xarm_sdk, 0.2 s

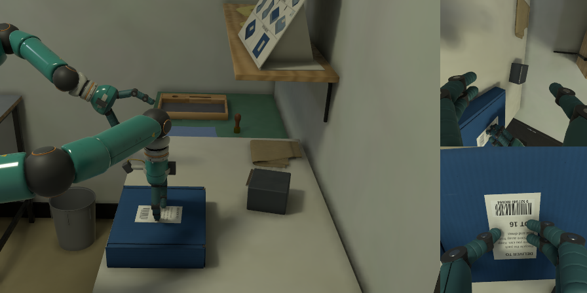R 599 -94 78, 1 0 -100, 22 97 0, 36, tips 0 -27 146, 12 27 147, -12 26 146. L 591 209 204, 85 -20 -49, 48 -11 87, 105, tips 0 62 145, 12 -61 146, -12 -61 147. Base. Camera 461 -1156 765, 24 87 -43, 97 -25 4
right.set_servo_cartesian([599.2, -94.3, 77.9, 179.8, 0.3, 167.0])
right.set_gripper_position(246)
right.move_thumb(0.0, -27.1, 145.6)
right.move_index(11.5, 26.5, 146.6)
right.move_middle(-11.5, 26.5, 146.4)
left.set_servo_cartesian([590.7, 209.4, 203.6, 119.3, 0.0, 77.0])
left.set_gripper_position(711)
left.move_thumb(0.0, 61.7, 145.2)
left.move_index(11.5, -61.1, 146.5)
left.move_middle(-11.5, -60.7, 146.5)
base.move(0.0, 0.0, 0.0)

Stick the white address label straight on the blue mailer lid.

right.set_servo_cartesian([589.1, -91.4, 72.9, 180.0, 0.0, 167.1])
right.set_gripper_position(256)
right.move_thumb(0.0, -27.3, 145.5)
right.move_index(11.5, 28.4, 147.6)
right.move_middle(-11.5, 26.2, 146.6)
left.set_servo_cartesian([591.2, 209.5, 203.8, 119.4, 0.0, 77.0])
left.set_gripper_position(714)
left.move_thumb(0.0, 61.9, 145.2)
left.move_index(11.5, -61.2, 146.3)
left.move_middle(-11.5, -61.1, 146.4)
